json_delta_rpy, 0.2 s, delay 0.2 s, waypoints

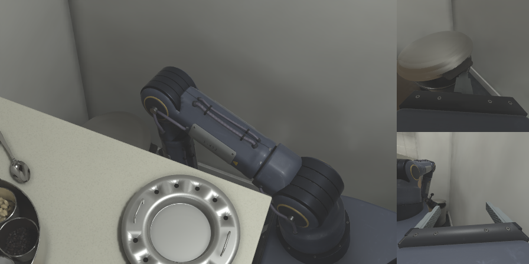R 268 -87 791, 33 94 -7, 93 -31 21, 110. L 194 567 419, 52 56 -64, 73 -69 -2, 0. Camera -409 355 1746, 48 9 -87, 34 -94 10

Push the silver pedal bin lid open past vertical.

{"right": {"position": {"x": -0.6, "y": -0.5, "z": 0.3}}, "left": {"position": {"x": -0.5, "y": 45.5, "z": 84.2}, "rotation": {"roll": 1.6, "pitch": 0.4, "yaw": 4.4}}}
